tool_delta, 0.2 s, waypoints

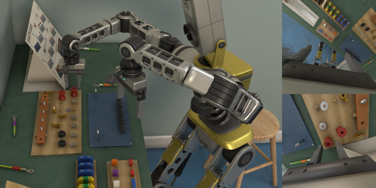R -256 1094 1583, 0 100 0, -100 0 -4, 41. L 0 840 1114, 0 100 0, -54 0 84, 110. Base. Camera 1152, 2 58 81, 100 -4 0

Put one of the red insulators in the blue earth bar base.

R501499513 L500500500 B500500500
